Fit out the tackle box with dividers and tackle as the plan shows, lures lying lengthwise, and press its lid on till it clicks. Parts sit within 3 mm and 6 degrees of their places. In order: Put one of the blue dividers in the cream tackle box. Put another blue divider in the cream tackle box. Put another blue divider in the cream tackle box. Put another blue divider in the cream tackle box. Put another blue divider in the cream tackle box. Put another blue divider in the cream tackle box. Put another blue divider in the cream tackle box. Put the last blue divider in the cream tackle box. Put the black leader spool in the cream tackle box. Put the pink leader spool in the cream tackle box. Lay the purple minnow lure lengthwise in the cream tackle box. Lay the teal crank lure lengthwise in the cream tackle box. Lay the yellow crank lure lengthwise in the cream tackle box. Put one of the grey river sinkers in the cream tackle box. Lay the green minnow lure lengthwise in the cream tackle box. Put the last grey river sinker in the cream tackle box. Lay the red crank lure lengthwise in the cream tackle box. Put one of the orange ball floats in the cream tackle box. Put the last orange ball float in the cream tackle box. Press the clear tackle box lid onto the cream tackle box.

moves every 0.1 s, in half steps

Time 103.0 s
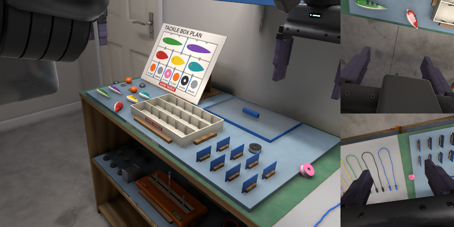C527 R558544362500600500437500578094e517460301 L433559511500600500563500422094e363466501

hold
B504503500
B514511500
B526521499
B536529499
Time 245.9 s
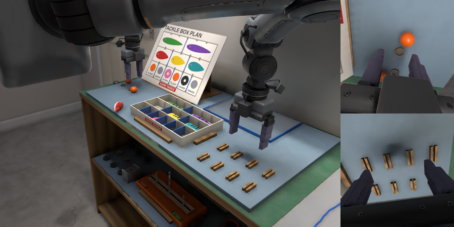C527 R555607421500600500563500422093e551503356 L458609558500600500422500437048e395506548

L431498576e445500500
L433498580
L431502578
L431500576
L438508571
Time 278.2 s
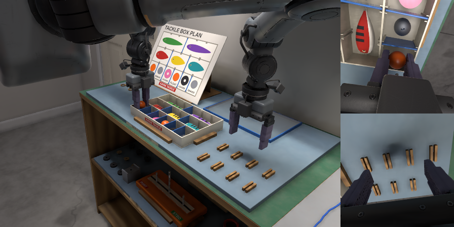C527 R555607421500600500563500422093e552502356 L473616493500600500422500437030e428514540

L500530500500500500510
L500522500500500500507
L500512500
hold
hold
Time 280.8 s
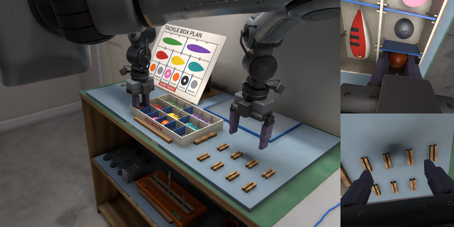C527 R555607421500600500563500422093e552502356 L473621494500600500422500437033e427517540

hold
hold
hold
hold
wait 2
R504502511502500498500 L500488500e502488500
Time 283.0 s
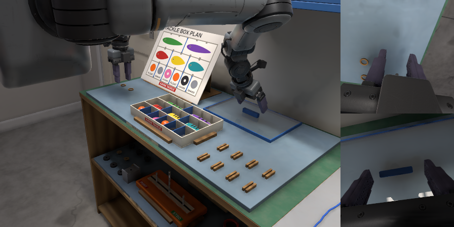C527 R578612489544583535563500422093e546515400 L452602526500600500422500437040e388505548

R506500519503500497500
R504498509
L500500500
hold
hold
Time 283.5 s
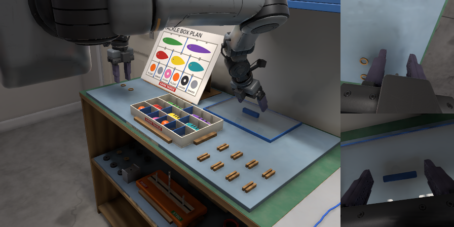C527 R579611491545582536563500422093e546516402 L451602526500600500422500437040e387505548

R500512500
R500524500500498500500
R500532500
R502530500500500500460
R500520500500500500460
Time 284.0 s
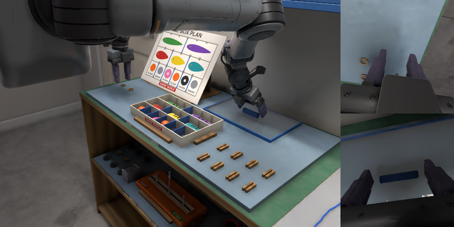C527 R579617491544582536563500422093e545519403 L451602526500600500422500437040e387505548

R500512500500500500460
hold
R500500500500500500460
R500500500500500500460
R500500500500500500490
R500500500500500500490
R500500500500500500490
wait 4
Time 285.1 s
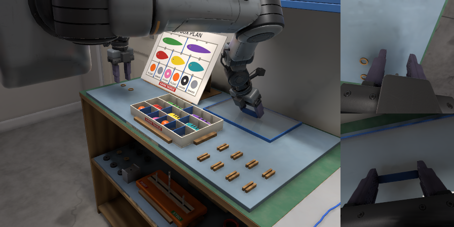C527 R579619491544582536563500422070e545520403 L451602526500600500422500437040e387505548

R500486500
R500470500
R500452500
R493444495
R472450486
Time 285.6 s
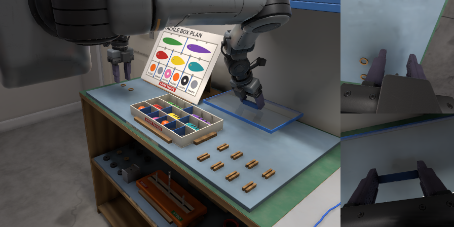C527 R577608490545582536563500422070e546515400 L451602526500600500422500437040e387505548

R449466474e507466476
R428484462
R415494455
R407502448
R405500451e504496491
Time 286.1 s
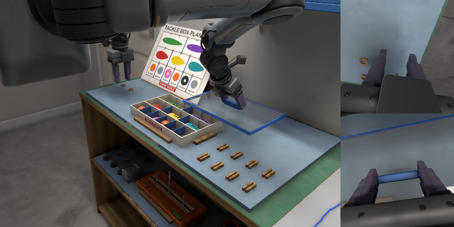C527 R555605479545582536563500422070e549510393 L451602526500600500422500437040e388504548

R406500453e500496502
R406500455e498502511
R404502463e489506527
R399504477e481510553
R398506500e468514579
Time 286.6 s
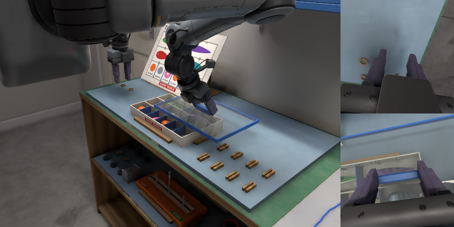C527 R529606469544582537563500422070e547510399 L451602526500600500422500437040e388505548

R401506523e449500603
R409506542e432484613
R424506547e426474604
R446504536e443482570
R466502524
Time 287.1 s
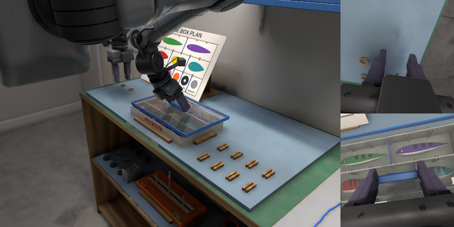C527 R509607479545582536563500422070e531507424 L451602527500600500422500437040e388504548

R480502511
R489500506e486490513
Re490488510
hold
hold
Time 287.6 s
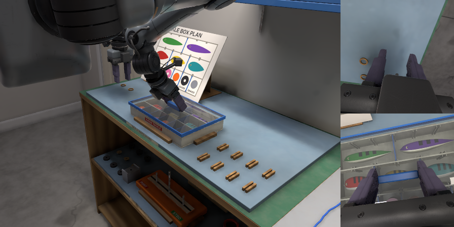C527 R506608481544582536563500422070e527507428 L451602526500600500422500437040e388505548

hold
R500504502
R500510502
R500514502
R500514500
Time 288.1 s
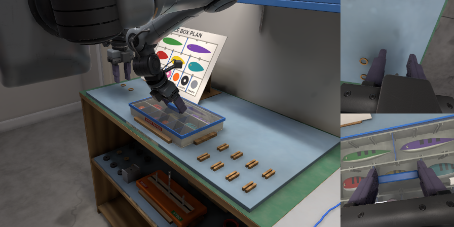C527 R507610481544582536563500422070e527508428 L451602526500600500422500437040e388505548

R500510500
R500506498
hold
R500504498
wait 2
R500508500
R502510500
R502512500
R502514502
R502516502
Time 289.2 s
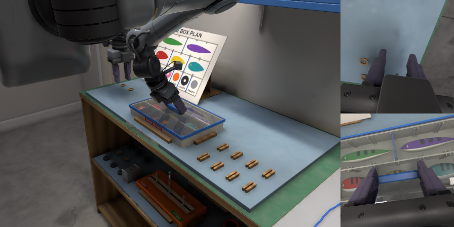C527 R507611481544582536563500422070e527509428 L451602526500600500422500437040e388505548

R502518502
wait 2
R502510500
R502504498
R500500498
R500498498
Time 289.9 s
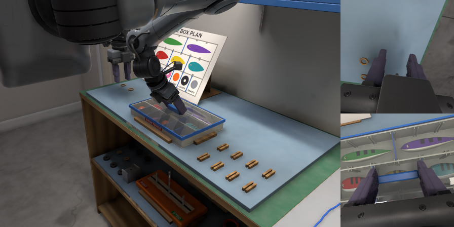C527 R507611481545582536563500422070e527509428 L451602527500600500422500437040e388505548

hold
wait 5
R500500498500498500516
hold
hold
hold
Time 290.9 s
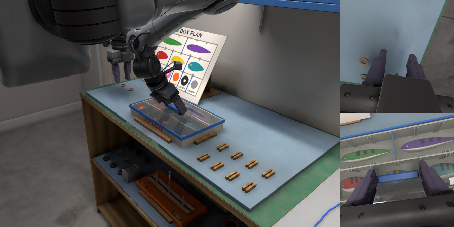C527 R507611481544582536563500423082e527509428 L451602526500600500422500437040e388505548

hold
hold
R498498502
R498486500
R500472500
R497456497e498460498
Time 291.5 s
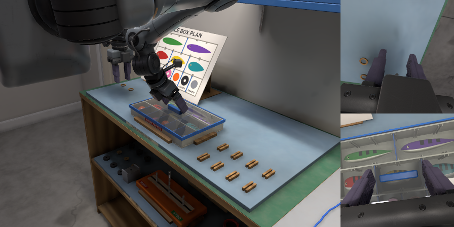C527 R506608481544582537564500423086e528507427 L451602526500600500422500437040e388505548

R490444494e483430506
R481434488e466408512
R475432481e460400506
R480446482e460422505
R487466488500502500500e479452498
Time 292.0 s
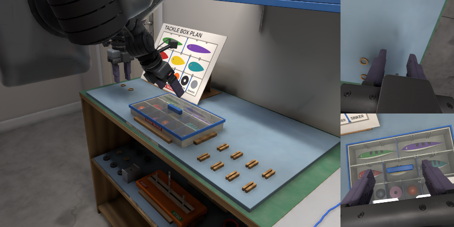C527 R502591477544582537564500423086e520485429 L451602526500600500422500437040e388504548

R492482493e491480498
R495490497
hold
hold
hold
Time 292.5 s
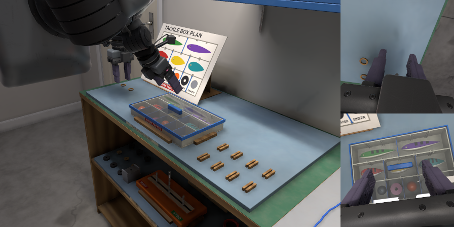C527 R501588476544582537563500423086e518482429 L451602526500600500422500437040e388504548

hold
hold
hold
hold
hold
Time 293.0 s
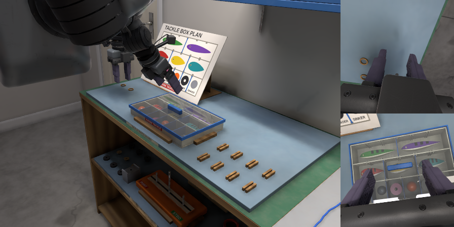C527 R501589476544582537563500423086e518482429 L451602526500600500422500437040e388504548

done
